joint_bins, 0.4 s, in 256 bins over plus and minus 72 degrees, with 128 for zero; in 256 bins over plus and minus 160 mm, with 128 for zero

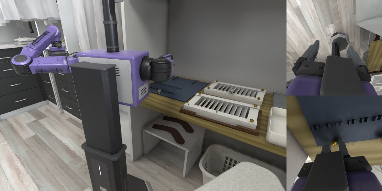R joints 87 -6 73 49 -54 -90 93, 566 62 24, 0 0 -100, -21 -98 0, 29. L joints 90 141 121 125 -6 -153 103, 147 536 289, 0 0 -100, 77 -64 0, 94. Torso joints 809. Base. Camera -625 -489 528, 82 40 -40, 43 -90 -2

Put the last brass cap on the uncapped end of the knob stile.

128 128 128 128 128 128 127 0 128 128 128 128 128 128 128 255 128 128 128 128
